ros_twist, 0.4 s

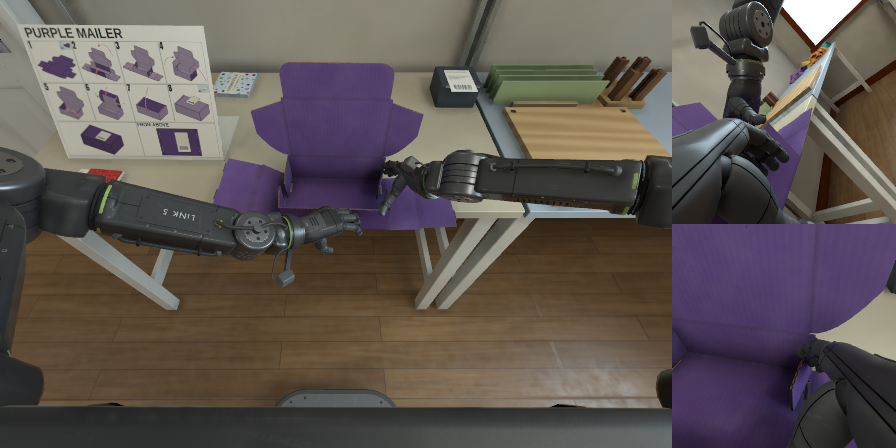R 540 -91 890, -4 65 -76, 98 -12 -15, 81, tips 13 -31 89, 19 110 90, 1 112 90, -10 111 88, -26 105 70. L 439 -14 857, 20 -41 -89, -39 80 -46, 57, tips 13 -4 104, 18 -74 106, 3 -74 105, -10 -75 102, -22 -75 91. Base. Head 0 55. Camera 124 0 1374, 57 0 -83, 0 -100 0

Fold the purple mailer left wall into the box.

right_twist: {linear: {x: 0.000, y: -0.001, z: -0.011}, angular: {x: -0.02, y: -0.16, z: -0.01}}
right_gripper: {position: 0.081}
right_thumb: {thumb_x: 0.000, thumb_y: 0.000, thumb_z: 0.000}
right_index: {index_x: -0.002, index_y: -0.001, index_z: -0.001}
right_middle: {middle_x: 0.005, middle_y: -0.003, middle_z: 0.002}
right_ring: {ring_x: 0.000, ring_y: 0.000, ring_z: 0.000}
right_little: {little_x: 0.000, little_y: 0.000, little_z: 0.000}
left_twist: {linear: {x: -0.010, y: 0.003, z: 0.000}, angular: {x: 0.00, y: 0.00, z: 0.00}}
left_gripper: {position: 0.057}
left_thumb: {thumb_x: 0.000, thumb_y: 0.000, thumb_z: 0.000}
left_index: {index_x: 0.000, index_y: 0.000, index_z: 0.000}
left_middle: {middle_x: 0.000, middle_y: 0.000, middle_z: 0.000}
left_ring: {ring_x: 0.000, ring_y: 0.000, ring_z: 0.000}
left_little: {little_x: 0.000, little_y: 0.000, little_z: 0.000}
cmd_vel: {linear: {x: 0.000, y: 0.000}, angular: {z: 0.000}}
head: {pan: 0.00, tilt: 0.00}
